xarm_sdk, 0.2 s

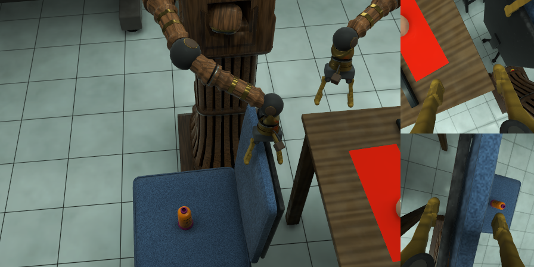R 556 68 870, 31 -10 -95, -2 -100 9, 95. L 431 307 986, 38 -8 -92, -20 -98 0, 90. Camera 1376 -153 2183, -58 2 -81, 8 100 -4
right.set_servo_cartesian([556.0, 68.1, 870.3, 174.3, -18.1, 0.3])
right.set_gripper_position(806)
left.set_servo_cartesian([431.4, 307.2, 986.0, 179.9, -22.8, -11.3])
left.set_gripper_position(763)

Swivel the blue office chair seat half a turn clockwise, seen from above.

right.set_servo_cartesian([557.2, 67.7, 870.3, 174.4, -18.4, 0.1])
right.set_gripper_position(850)
left.set_servo_cartesian([431.4, 307.1, 986.1, 179.9, -22.9, -11.4])
